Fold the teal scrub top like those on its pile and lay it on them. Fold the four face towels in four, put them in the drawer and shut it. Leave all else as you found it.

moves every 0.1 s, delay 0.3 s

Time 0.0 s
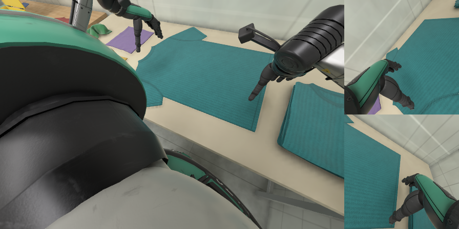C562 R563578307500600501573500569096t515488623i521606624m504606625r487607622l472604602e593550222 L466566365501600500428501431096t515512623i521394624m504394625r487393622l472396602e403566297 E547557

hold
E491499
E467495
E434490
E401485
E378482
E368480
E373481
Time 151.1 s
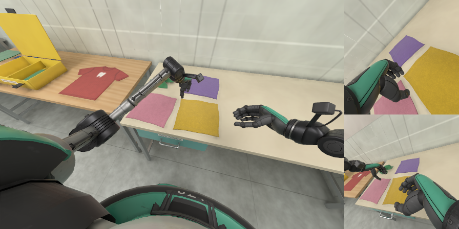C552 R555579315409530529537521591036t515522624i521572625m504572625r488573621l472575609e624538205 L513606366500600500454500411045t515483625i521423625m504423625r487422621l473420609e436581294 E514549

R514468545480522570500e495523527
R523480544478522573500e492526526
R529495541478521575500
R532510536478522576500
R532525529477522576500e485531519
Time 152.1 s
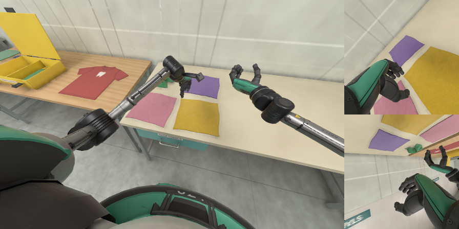C552 R579570356548478585427542553036t515522624i521572625m504572625r488573621l472575609e613567232 L513605366500600500454500411045t515483625i521423625m504423625r487422621l473420609e436580295 E514549

R490528505485530554500
R482523501485527548500e472513524
R476520498486523542500e475509522
R473516496486520537500
R472514494486517531500
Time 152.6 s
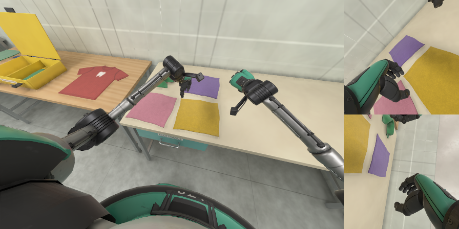C552 R581594359557571541456484589036t515522624i521572625m504572625r488573621l472575609e597579244 L513605366500600500454500411045t515483625i521423625m504423625r487422621l473420609e436580295 E514549

R474509494487514525500
R478506494489510520500
R483503495492507514500
R489502496495505508500
R495501498498502504500
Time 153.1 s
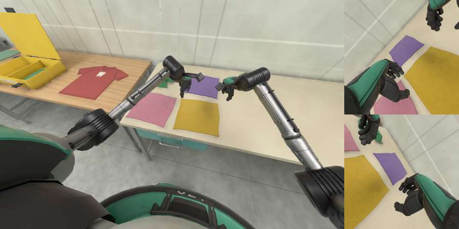C552 R564603355508600505499495600036t515522624i521572625m504572625r488573621l472575609e586583252 L513605366500600500454500411045t515483625i521423625m504423625r487422621l473420609e436580295 E514549

hold
hold
hold
R500502500 L500503500
R500509500e499510501 L500509500e504513498
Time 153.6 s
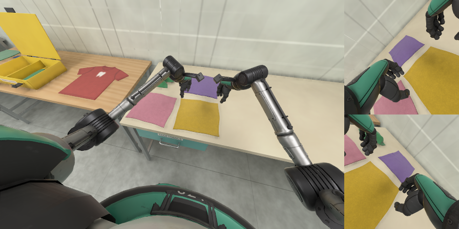C552 R560604353500600500503500600036t515522624i521572625m504572625r488573621l472575609e584584253 L513605366500600500454500411045t515483625i521423625m504423625r487422621l473420609e436580295 E514549

R500518500e497521502 L500517500e506525498
R500525500499500500500e496529502 L500526500e506532498
R500527501e497529501 L500528501e505531498
R500524500e498527501 L500524500e504528499
R500519500e499525502 L500519499e503526501
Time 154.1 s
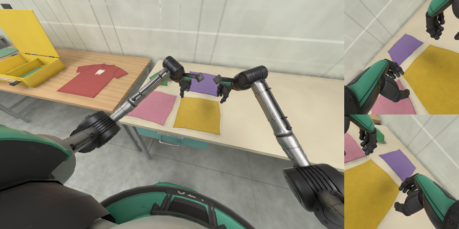C553 R560605352500600499503501600036t515522624i521572625m504572625r488573621l472575609e583585252 L512607364501600500454500411045t515483625i521423625m504423625r487422621l473420609e437583292 E514549

R500518500e499524503 L500518499e503525502
R500519500e500525502 L500519500e503526501
R500519500e500525502 L500518500e504526502
R500517500e499525503 L500517500e504526502
R500512500e499524505 L500512500e505525503
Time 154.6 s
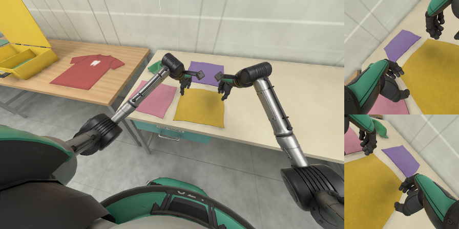C555 R559605348500600499503501600036t515522624i521572625m504572625r488573621l472575609e581586248 L511606360500600500454500411045t515483625i521423625m504423625r487422621l473420609e438585287 E514549

R500504499e499517504 Le505518502
R500498499501500500500 L500499499
R500497500
hold
R499502499
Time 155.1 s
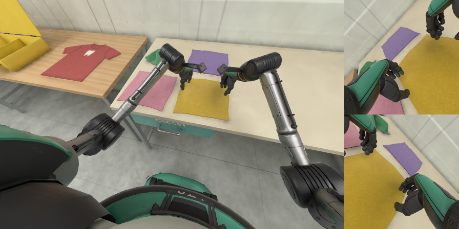C557 R558599344500600501503499600036t515522624i521572625m504572625r488573621l472575609e580587246 L510601356500600500454500411045t515483625i521423625m504423625r487422621l473420609e439586284 E514549

Rt500498500i500502500m500502500r500502500l500501500 Lr500501500
R500504500t500495500i500505500m500505500r500505500l500505500 L500504500
R500508500m500504500 L500507499
R500511499 L500511499
R500513499 L501513499
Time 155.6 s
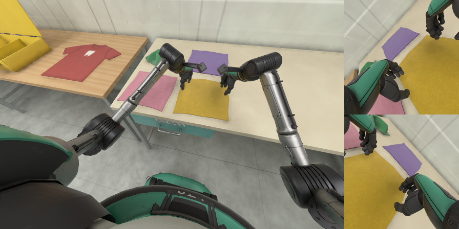C557 R558600344500600500503500600040t515520624i521574625m504575625r488575621l472577609e580587246 L510602356500600500454500411045t515483625i521423625m504423625r487422621l473420609e439586284 E514549

R501516499499499500500 L501514499500499500500
R501517499 L501514498
R501516499 L501514498
R500515499 L501514498
R500513499 L500513498
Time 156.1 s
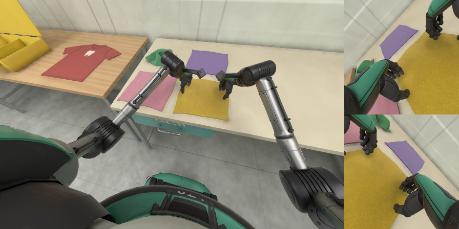C557 R558609344500600499502501600045t515517624i521577625m504577625r488577621l472580609e579588243 L510609356500600500455500411045t515483625i521423625m504423625r487423621l473420609e438588282 E514549

R500511499 L500511499500499501500
R501507499 L500506500
R501506499 L500504500
L500504500
Rt500500501 Lm500500501
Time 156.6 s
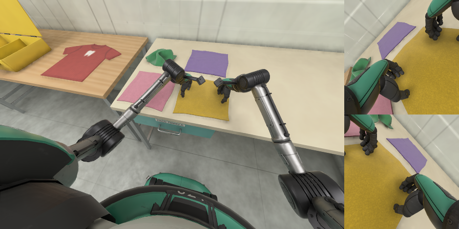C557 R558613344500600500502500600045t515517624i521577625m504577625r488577621l472580609e579590242 L511614356500600500455500411045t515483624i521423625m504423625r487423621l473420609e438589281 E514549

Ri501500501
L500505500t501500500
Rm500501501 L500506500
R500506500499499500500 Li499500500
Ri500501500
Lm499500500
hold
Rt500502500i500498500m500499501r500499500l500497500 Lt502499500i500501500m500502500l500501500
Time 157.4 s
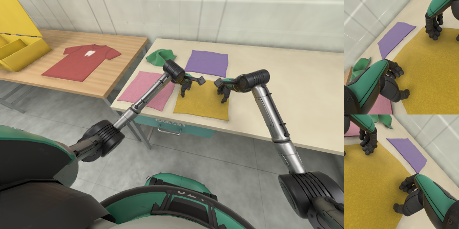C557 R558613344500600500501500600045t515517625i521576626m504577625r488577621l472580609e579590242 L511614356500600501455500411045t514483624i521423625m504423625r487423621l473420609e438589281 E514549

Rt500506500i500494500m500495500r500495500l500493500 Lt501495500i501505500m500505500r500505500l500505500
hold
Ri500494500m500494500r500495500l500494500 Li500505500m500505500r500504500l500505500
Rt500506500i500493500m500495500r500495500l500494500 Lt501496500i500505500m500505500r500504500l500505500
Ri500493500m500495500l500495500 Lt501496500i500505500m500505500r500504500l500505500
Rt500507499i500493499m500495500r500495500l500495500 Lt501495500i500505500m500505500r500504500l500505500
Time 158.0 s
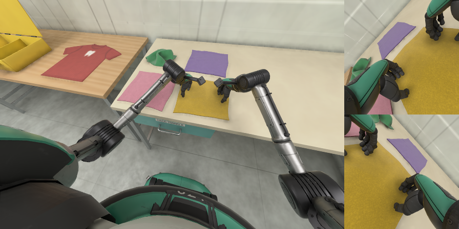C557 R558613344500600500501500600037t515520625i521571626m504572625r488572621l472572609e579590242 L511614356500600500455500411038t514481624i521427625m504428625r487427621l473426609e438589281 E514549

Rt500507499i500492499m500495500r500496500l500495500 Lt501495500i500505500m500505500r500504500l500505500
Rt500507500m500495500r500496500l501495500 Lt501495500i500505500m500505500r500504500l500505500
Ri500495500m500495500r500496500l501495500 Lt501494500i500505500m500505500r500504500l500505500
Rt501505500i500495500m500495500r500496500l500496500 L499506501t501494500i500506500m500505500r500504500l500505500
Rt501507499i500495500m500495500r500496500l500496500 Lt500494500i500506500m500505500r500504500l500505500
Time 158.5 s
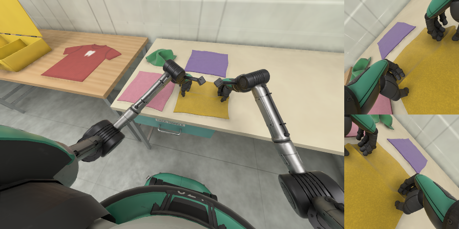C557 R558613344500600500501500600021t514527625i521562625m504564625r488565621l472564609e579590242 L511614355500600500455500411028t514477625i521434626m504435625r487434621l472434609e438589281 E514549

Rt501508499i500494499m500495500r500495500l500496500 Lt500494500i500506500m500505500r500504500l500505500
Ri500494500m500495500r500495500l500496500 Lt500494499i500507499m500505500r500504500l500505500
Rt500503500i500494500m500495500r500495500l500496500 Lt501493499i499507499m500505500r500504500l500505500
Rt500501500i499493500m500494500r500495500l500496500 Lt501493500i499507500m500505500r500504500l500505500
Ri499497499m500494500r500495500l500495500 Lm500505500r500504500l500505500
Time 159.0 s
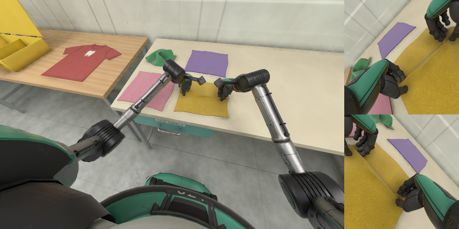C557 R558613344500600500501500600010t515532625i522556626m504557626r488558621l472557609e579590242 L511614356500600500455500411014t514471625i522441626m504442625r487440621l472442609e438589281 E514549

Rm500493499r500495500l500495500 Lt500494500i500508499m500505500r500504500l500506500
Rt500507498i500494498m500497498r500494500 Lt500492499i500509497m500506499r500505500
Rt502522493i499488495m500495496r500495500 Lt500491499i500507498m500506500r500505500
Rt503534486i498482492m500492495 Lt501487496i499508497m501503498r500506500l501501500
Rt504539482i498479490m500490495 Lt503473490i498515494m501507496
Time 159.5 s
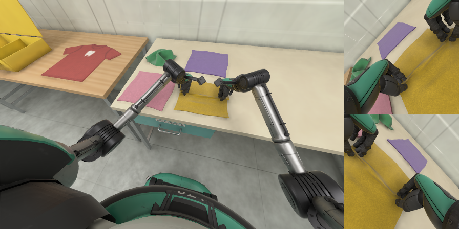C557 R558613344500600500501500600006t515530625i521551626m504552626r488550622l472550609e579590242 L511614355500600500455500411003t515466625i522448626m504449626r487447621l472450609e439589281 E514549

Lt505461481i497522490m501511494
Lt505461480i496522489
hold
Rt504536482i497477489
Rm502493497 Lt505462481
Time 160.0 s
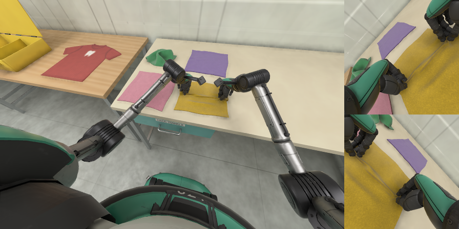C557 R558613344500600500501500600000t515535624i521551626m503548623r488547622l472549609e579590242 L511614356500600500455500411000t515464625i522450626m503450626r487453621l473451609e439589281 E514549

Ri497477489
R501501499 L498500501
R501492499t503537482 L498491501500500500500
R501485500500500500500 L499484501
R501479500502500500500 L499479500501500500500
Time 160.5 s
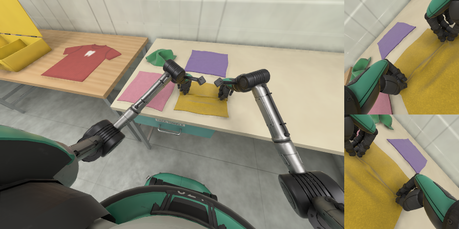C557 R558612344500600500501500600000t516535624i522551626m505548624r488547622l472549609e579590242 L511613355500600500455500411000t515463625i522449626m503450626r487453621l473451609e438589281 E514549

R501478499 L500478498502500499500
R501477499502500500500 L500477499502500499500
R500476499502500500500 L499477500502500499500
R500476500503500500500 L499476500502500499500
R501475500503501500500 L499476500503500499500
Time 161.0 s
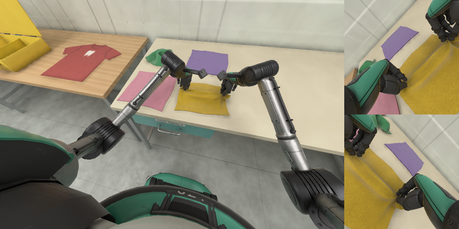C557 R558602343500600502501498600000t516536624i522551626m505548624r488547622l472549609e580588244 L511603355501600502455503411000t516462625i523449626m503451625r487453621l473451609e438587282 E514549

R502475499504501500500 L501475500504501498500
R502476498505501500500 L502476500504502498500
R502477498505502500500 L502477500504502498500i496523489
R502478498505502500500 L502479501504502498500
R502480497505502499500m499492496 L503480502505502498500
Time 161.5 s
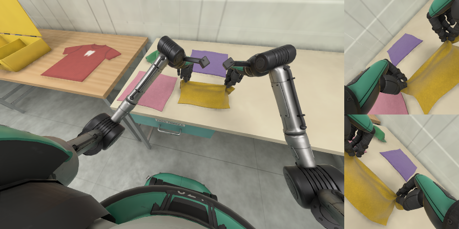C557 R559589343500600509502491600000t516536624i522552626m505549624r488547622l472549609e582586246 L511590355504600509454510412000t516462625i523448626m503451625r487453621l473451609e439585285 E514549

R502483497504502499500 L503482502504502498500
R503485498504502500500 L502485501504502498500
R502490499503501500500 L502490500503501498500
hold
R500499500 L500499500
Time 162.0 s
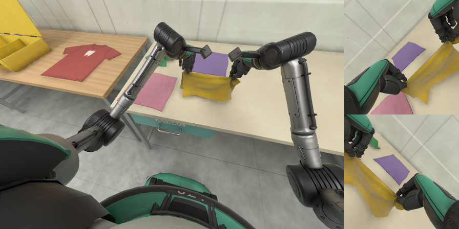C557 R560578342501598519506481598000t515537624i522552626m502548624r488547622l472549609e583585246 L513579357509598517452519415000t515462625i522448626m503451625r487453621l473451609e439583287 E514549

hold
hold
hold
hold
hold
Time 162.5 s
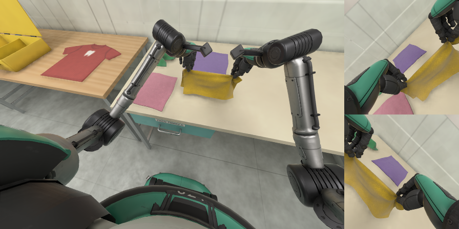C557 R560577342501598519506481598000t515537624i522552626m502548624r488547622l472549609e583585246 L513578357509598517452520415000t515462625i522448626m503451625r487453621l473451609e439583287 E514549

hold
hold
hold
hold
hold
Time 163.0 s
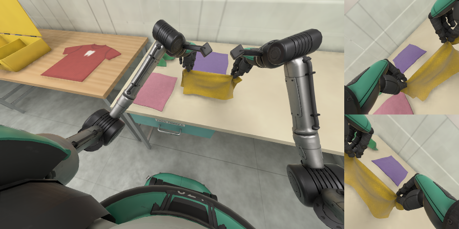C557 R560577342501598519506481598000t515537624i522552626m502548624r488547622l472549609e583585246 L513578357509598517452520415000t515462625i522448626m503451625r487453621l473451609e439583287 E514549

hold
hold
hold
hold
hold
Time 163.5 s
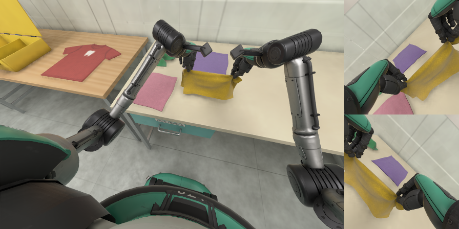C557 R560577342501598519506481598000t515537624i522552626m502548624r488547622l472549609e583585246 L513578357509598517452520415000t515462625i522448626m503451625r487453621l473451609e439583287 E514549

hold
hold
hold
hold
hold
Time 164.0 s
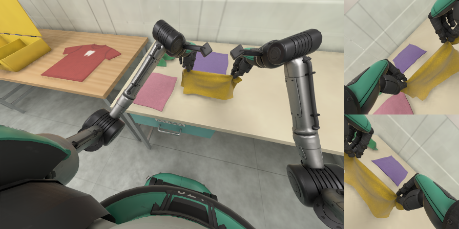C557 R560577342501598519506481598000t515537624i522552626m502548624r488547622l472549609e583585246 L513578357509598517452520415000t515462625i522448626m503451625r487453621l473451609e439583287 E514549

hold
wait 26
B500498500
B502490500
B504476499
B507462499
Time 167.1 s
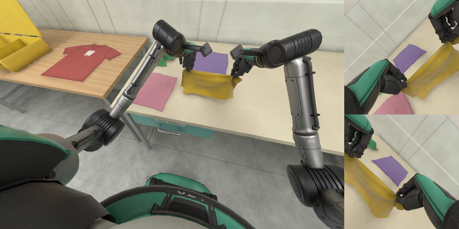C557 R560577342501598519506481598000t515537624i522552626m502548624r488547622l472549609e583585246 L513578357510598517452520415000t515462625i522448626m503451625r487453621l473451609e440583287 E514549

B508451499
B509445499
B510445499
B509450499
B507458499
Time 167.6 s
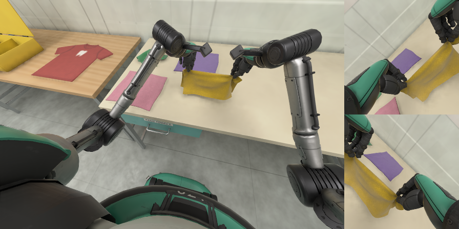C557 R560578342501598519506481598000t515537624i522552626m502548624r488547622l472549609e582585246 L513578357509598517452520415000t515462625i522448626m503451625r487453621l473451609e439583287 E514549

B505469499
B503484499
hold
hold
hold
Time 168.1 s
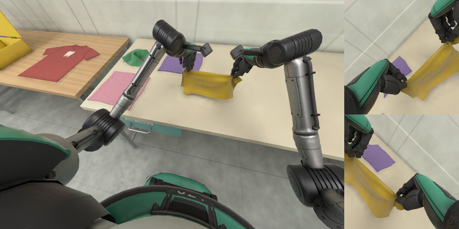C557 R560578342501598519507481598000t515537624i522552626m502548624r488547622l472549609e581585246 L513578357509598517452519415000t515462625i522448626m503451625r487453621l473451609e438583287 E514549

hold
hold
hold
hold
hold
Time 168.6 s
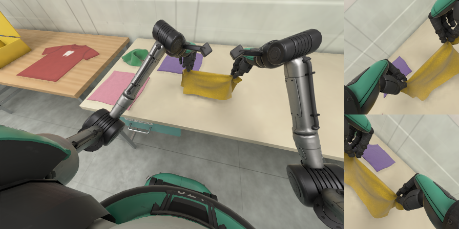C557 R560578342501598519506481598000t515537624i522552626m502548624r488547622l472549609e582585246 L513578357509598517452520415000t515462625i522448626m503451625r487453621l473451609e439583287 E514549

hold
R512500494502504500500 L514500500501504499500
R524500488504508500500 L527500500503508498500
R529500485504509500500 L533499500503510498500
R529500485504509499500 L534499500503510497500e510492507
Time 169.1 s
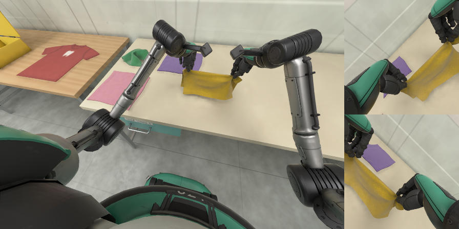C557 R563578341502598521510479597000t515537624i522552626m502548624r488547622l472549609e584585245 L517579357511598518449521417000t515462625i522448626m503451625r487453621l473451609e440583287 E514549

R528500486504510499500 L535499501504510497500e506489510
R527500486503510499500 L535500501504510497500e504487512
R527501485503510499500 L535500500503511497500e506486512
R527501485504511498500 L535500500503511496500e507485511
R527500485504511498500t505535483 L536500500503511496500e507482512
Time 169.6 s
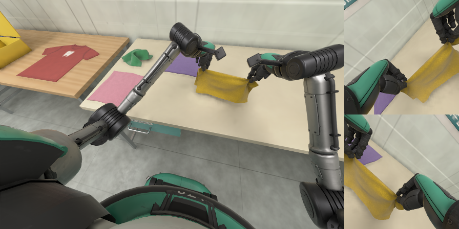C557 R577577334507596527525472593000t514538624i522552626m502548624r488547622l472549609e588589233 L534578357518596521437528428000t515462625i522448626m503451625r487453621l473451609e445578292 E514549

R525500485504511498500m503492496 L535500500503510496500e507481513
R523500486503510498500 L534500501503510496500e512485509
R522500487503510498500 L533500501503511496500
R521500488503510498500 L533499500503511496500
R520501489503510498500 L531500500502510496500
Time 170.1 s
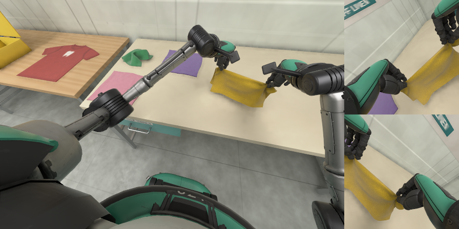C557 R591578326516594532542465584000t515539624i523552626m506549625r488547622l472549609e591590223 L554579358528594521426535443000t516462625i522448626m503451625r487453621l473451609e450569298 E514549

R518500489503509498500 L529499500502509496500
R515500490503509498500 L527499500502508496500
R514500491502509497500 L524499500502508496500
R512501492502508497500 L522500500502508497500
R510501493502507498500 L520500500502507497500e515487501
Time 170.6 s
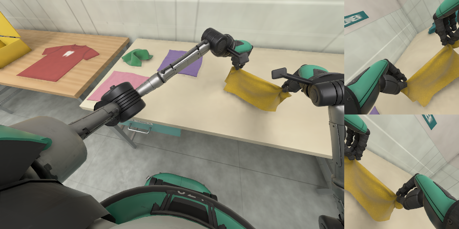C557 R602578320525591534554458573000t515539624i523552626m506549625r488547622l472549609e590592216 L570579358537591519419542458000t516462625i522448626m503452625r487453621l473451609e462565298 E514549

R509501494502506499500 L518500499501506497500e512486502
R507500495501505499500 L514500500501505498500e511488502
R505500495501504498500 L511501500501504498500e510491500
R504500497501503499500 L509500500501504498500e508492500
R503500497501503499500 L507499500e506493500
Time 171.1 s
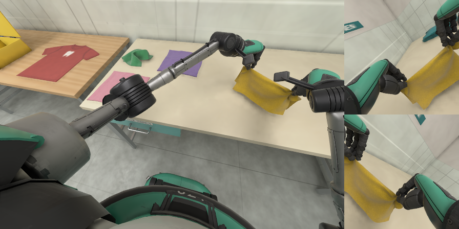C557 R608578317532589533561454564000t514539624i523552626m506549625r488547622l472549609e590593214 L581579358543589516417546469000t516462625i521448626m503452625r487453621l473451609e470558298 E514549

R501502498 L503502499500501500500e503496500
R498504498 L500503498500501500500e498499501
R493512495 L493512496e487504505
R487521492 L487522492e477509507
R484523491 L483525490e474512504
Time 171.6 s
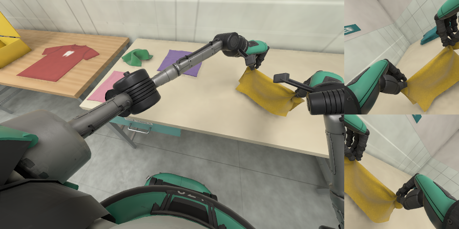C557 R609579315535588533563452561000t514539624i523552626m506549625r488547622l472549609e589593212 L584580357545588515416548473000t516462625i521448626m503452625r487453621l473451609e472555298 E514549

R483522490 L483523490e476515501
R483520489 L484521489e479515499
R484519490499501501500 L484520489
R484517491 L484516490499500501500
R484517490499500501500 L484517491
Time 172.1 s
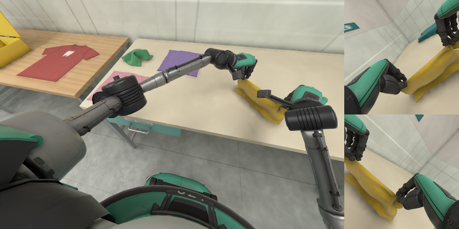C557 R601591310535588533563452561000t514539624i523552626m506549625r488547622l472549609e584596203 L576592353546588515416548473000t516462625i521448626m503452625r487453621l473451609e460562300 E514549

R484516490 L484515491499500501500
R485515491499500501500 L485515490
R485514491 L485514491499501502500
R486513491499500501500 L485513492e487510495
R487512492499500502500 L486512492500500502500e487510495
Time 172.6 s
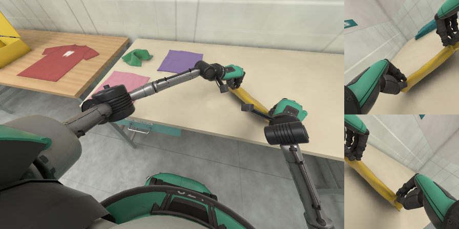C557 R592600305533589532564454562000t514539624i523552626m506549625r488547622l472549609e579597196 L567601347544588514416547473000t516462625i521448626m503452625r487453621l473451609e450568299 E514549

R487511492498500502500 L487512492500500502500
R487511492e497500494 L488511492499500502500
R488510493499500501500 L488510493499500502500
R489509493498500502500 L488509493499500502500
R490508494 L490508493499500502500
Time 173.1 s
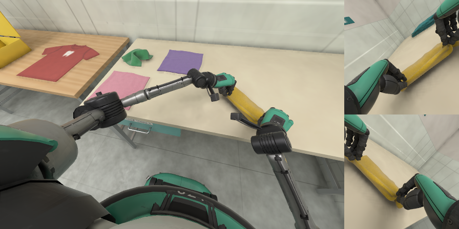C557 R585607301531590530565457563000t514539624i523552626m506549625r488547622l472549609e576597191 L560607343541590513414543473000t516462625i521448626m503452625r487453621l473451609e442572296 E514549

R493504496 L494505496
hold
hold
hold
hold
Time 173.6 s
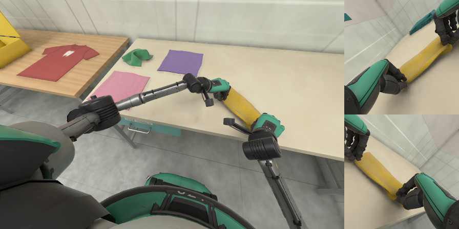C557 R581610298530591528566459563000t515539624i523552626m506549625r488547622l472549609e574598189 L556611340539591512413541472000t516462625i521448626m503452625r487453621l473451609e439574295 E514549

hold
R501501500
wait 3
R498500498499500501500 L497500499500500501500
R495500497498500502500 L495500497500500502500
R493500496498500502500 L493500496499500503500
R492500495498500502500 L491500496499500504500
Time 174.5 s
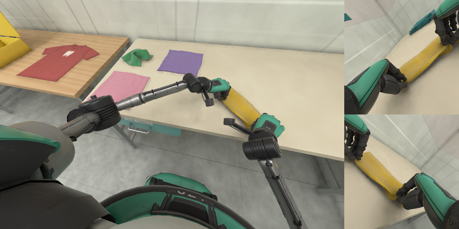C557 R581610298530591528566459563000t514539624i523552626m506549625r488547622l472549609e574598189 L556611340539591512413541472000t516462625i521448626m503452625r487453621l473451609e438574295 E514549

R491500495497500503500 L491499495499500504500
R491500495497500503500 L491500495499500504500
R491500495497500503500 L491500495499500503500
R492500495498500503500 L492500495499500503500
R493500495498500502500 L493500496499500503500t503463481i497524488m502510495
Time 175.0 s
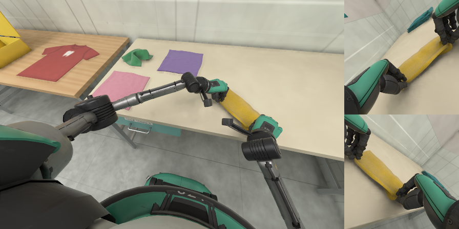C557 R576610296525594524568466565000t515539624i523552626m507549625r488547622l472549609e572598190 L551611338533594511411534471000t516462625i521448626m503452625r487453621l473451609e435573295 E514549

R494500496498500502500 L494500497499500503500
L496500498
hold
L500500500
hold
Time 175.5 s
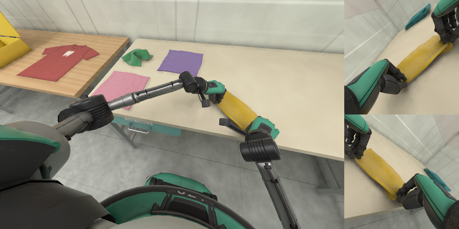C557 R573610293521596521569470566000t515539624i523552626m507549625r488547622l472549609e570599190 L547611336529595509409530471000t516461625i522447626m502453625r487453621l473451609e433573295 E514549

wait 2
Rt504530486i496480491m498492496r499502500l500502501 Lt503467484i497521490m502506496r500498501l499498500
Rt502512494i498495497m498503498r500507500l498508501 Lt500486494i499504498m501495499r499489501l498490501
Rt501491500i498513500m498517500r499518501l499518501 Lt499508499i499488500m500481501r498476502l499480501
Rt501483500i499518499m500521500r500519501l500520500 Lt498517500i499483499m500478501r500482500l500479500
Rt501480501i499518498m500518500r501513500l501513499 Lt499521500i499482498m502482500r502492499l501487499
R500500500t500488501i499510499m500508500r501509499l501507499 Lt499512500i500490499r502495499l501493499
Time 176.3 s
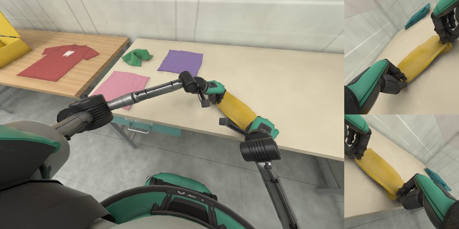C557 R573610293521596520569471566003t514539623i522556626m504556625r487555622l471558610e570599190 L547611336528595509409530471001t516460624i522443626m503445625r486441623l471441610e433573295 E514549

Rt500497500i500503500l501504499 Lt500504500i500497500m501497500
Rl501503500
Lt500499500
Ri500499500 Lt500499500m500501500
hold
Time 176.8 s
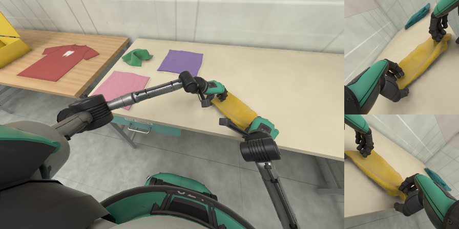C557 R573610293521596520569471566037t515521624i521573625m504572625r488571621l472574609e570599190 L547611336528595509409530471037t515479624i521427625m504427625r488429622l472426609e433573295 E514549

hold
R499499499 L499499499499500501500
R497497499498500502500 L498497498499500503500
R497492499496500504500 L497492498499500505500
R498487499494500506500 L497488498498500507500
R500481502492499508500e497506527 L498481499497499508500
R504474506492498508500e500506537 L500474500497496508500
